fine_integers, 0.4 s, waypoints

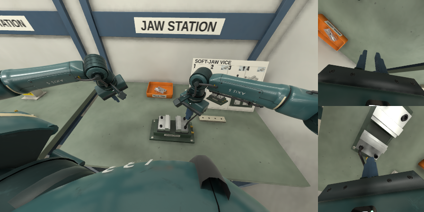R 451 6 118, 0 0 -100, 48 88 0, 0. L 406 340 174, 36 11 -93, -76 60 -22, 24. Base. Head 20 46. Camera 105 29 520, 65 24 -72, 35 -94 0
45067,563,11813,7718,30443,41,0,40565,34029,17360,-12463,24622,-919,2411,0,0,0,3531,8029

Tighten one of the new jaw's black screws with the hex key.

39426,-2570,11720,10269,29661,84,0,40524,33976,17412,-12459,24617,-910,2411,0,-13,-2,3528,8026
